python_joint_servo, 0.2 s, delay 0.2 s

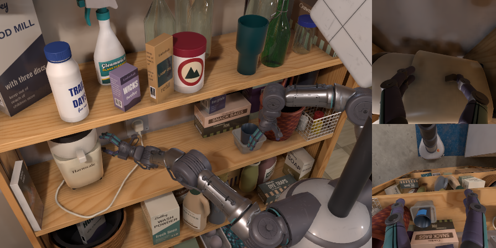R joints 155 -2 52 84 -18 -79 -37, 275 18 184, 0 0 -100, 0 100 0, 83, tips 0 -50 96, 8 49 97, -8 49 97. L joints 110 23 0 55 35 49 -34, 536 466 112, 67 74 5, 3 4 -100, 59, tips 0 37 96, 8 -32 96, -8 -33 97. Torso joints 506. Camera -321 538 927, 69 -30 -67, -39 -92 0
right.servo_j([2.713, -0.037, 0.907, 1.474, -0.318, -1.376, -0.640])
right.gripper.move(0.083)
right.move_thumb(0.000, -0.050, 0.096)
right.move_index(0.008, 0.049, 0.097)
right.move_middle(-0.008, 0.049, 0.097)
left.servo_j([1.916, 0.405, -0.003, 0.959, 0.605, 0.858, -0.593])
left.gripper.move(0.059)
left.move_thumb(0.000, 0.037, 0.096)
left.move_index(0.008, -0.032, 0.096)
left.move_middle(-0.008, -0.033, 0.097)
torso.move(0.506)

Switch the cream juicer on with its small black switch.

right.servo_j([2.713, -0.038, 0.907, 1.473, -0.318, -1.376, -0.640])
left.servo_j([1.944, 0.406, -0.008, 0.971, 0.609, 0.850, -0.608])
left.gripper.move(0.052)
left.move_thumb(0.000, 0.030, 0.096)
left.move_index(0.008, -0.033, 0.096)
